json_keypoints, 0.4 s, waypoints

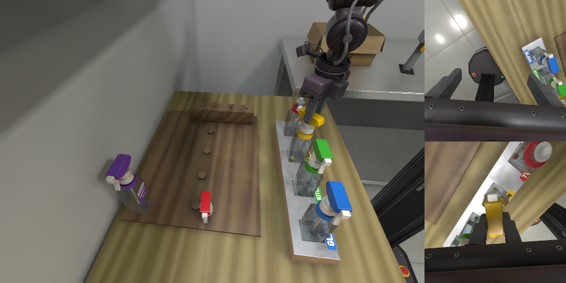R 215 -393 208, 0 0 -100, -97 24 0, 24. L 441 -51 385, 0 0 -100, 0 -100 0, 110. Base. Camera 723 -285 562, -52 -49 -70, -67 74 -2
{"right": {"points": [214.7, -393.8, 328.1, 236.4, -398.5, 208.2, 193.6, -388.0, 208.1]}, "left": {"points": [441.5, -50.9, 505.2, 441.2, -115.6, 385.1, 441.2, 14.4, 385.4]}, "base": [0.0, 0.0, 0.000]}

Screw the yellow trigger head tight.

{"right": {"points": [213.9, -393.1, 327.4, 220.2, -401.0, 207.4, 208.4, -384.8, 207.4]}, "left": {"points": [441.2, -50.8, 505.1, 441.0, -115.6, 385.0, 441.1, 14.4, 385.1]}, "base": [0.0, -0.3, 0.001]}
